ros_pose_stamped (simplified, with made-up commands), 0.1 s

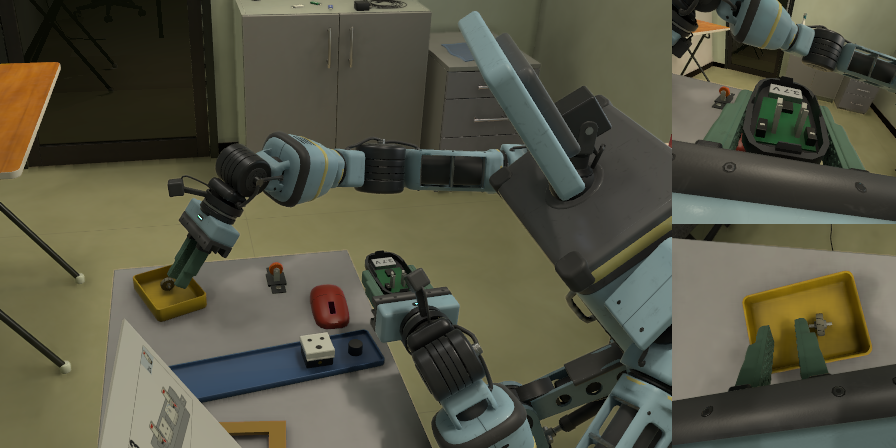R 820 -68 52, 55 23 -80, 40 -92 1, 22. L 501 100 137, 14 -99 0, -99 -14 -2, 60. Camera 732 998 734, -14 -86 -48, -99 15 3
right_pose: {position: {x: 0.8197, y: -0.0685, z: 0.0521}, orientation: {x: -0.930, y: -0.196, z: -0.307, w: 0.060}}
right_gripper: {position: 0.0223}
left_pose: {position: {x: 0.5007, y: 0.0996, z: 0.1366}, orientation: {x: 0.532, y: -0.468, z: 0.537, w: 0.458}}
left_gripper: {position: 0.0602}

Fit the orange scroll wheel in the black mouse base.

right_pose: {position: {x: 0.8036, y: -0.0732, z: 0.0813}, orientation: {x: -0.939, y: -0.164, z: -0.299, w: 0.049}}
left_pose: {position: {x: 0.5005, y: 0.0998, z: 0.1370}, orientation: {x: 0.532, y: -0.468, z: 0.537, w: 0.458}}
left_gripper: {position: 0.0502}
